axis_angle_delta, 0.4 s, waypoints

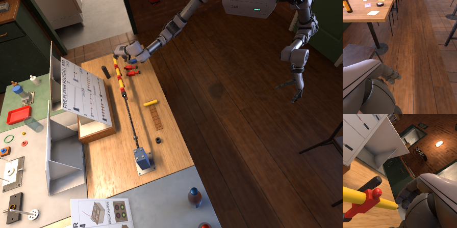R 427 -729 1004, -23 -39 -89, 15 -92 37, 44, tips 15 17 125, 23 76 126, 5 76 125, -11 40 66, -27 37 59. L 301 345 915, 29 -42 -86, -35 -88 31, 96, tips 15 12 123, 26 -105 124, 5 -106 125, -16 -106 122, -40 -102 103. Base. Camera 1223 150 1873, -47 -33 -82, -42 90 -11

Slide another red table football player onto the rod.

right position: -1.2 2.6 -1.8; rotation: -0.06 -0.75 -0.66 26.1; gripper: 4.4; thumb: 0.0 0.0 0.0; index: 0.0 0.0 0.0; ring: 0.0 0.1 0.0; little: 0.0 0.0 -0.1
left position: 0.0 0.0 0.0; thumb: 0.0 0.0 0.0; index: 0.0 0.0 0.0; middle: 0.0 0.0 0.0
